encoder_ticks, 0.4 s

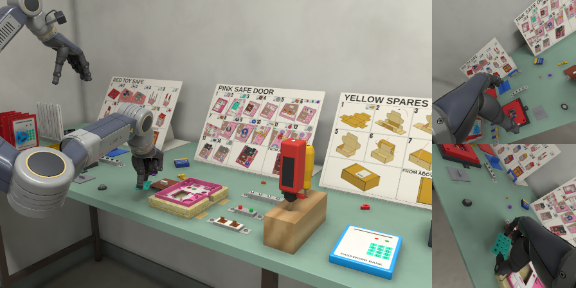R joints 60 62 -72 74 72 -64 -25, 580 -324 40, -1 -1 -100, 87 49 -1, 32, tips 15 14 111, 16 79 112, 6 45 63, -10 43 57, -22 42 51. L joints -44 85 29 59 -48 -98 7, 606 -41 317, 0 0 -100, -100 0 0, 96, tips 15 12 123, 21 -106 124, 4 -106 125, -13 -107 122, -28 -104 102. Torso joints 529. Base. Camera -162 -1008 428, 83 50 -27, 52 -86 -1
2725,2749,1230,2888,2864,1324,1769,32,15,14,111,16,79,112,6,45,63,-10,43,57,-22,42,51,1543,3015,2376,2714,1504,937,2123,96,15,12,123,21,-106,124,4,-106,125,-13,-107,122,-28,-104,102,529,0,0,2048

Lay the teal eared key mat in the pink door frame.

2723,2793,1263,2886,2839,1290,1889,17,15,18,110,16,75,111,6,45,64,-10,43,56,-22,42,51,1543,3015,2376,2714,1504,937,2123,96,15,12,123,21,-106,124,4,-106,125,-13,-107,122,-28,-104,102,529,0,0,2048
